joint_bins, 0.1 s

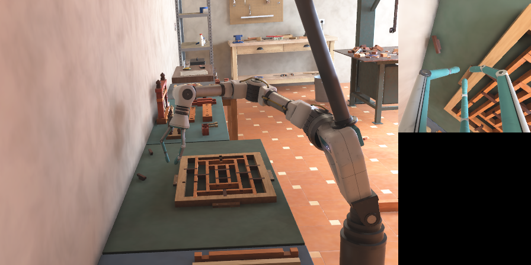R joints 136 57 -112 81 -69 76 18, 719 -287 75, 23 22 -95, -97 -2 -24, 30, tips 0 -21 200, 19 11 200, -19 11 199. Torso joints 125. Base. Camera 549 1380 710, 3 -96 -29, -100 -1 -6

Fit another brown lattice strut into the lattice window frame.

125 123 130 120 127 127 111 44 128 128 128 128 128 128 128 128 128 128 128 128 128
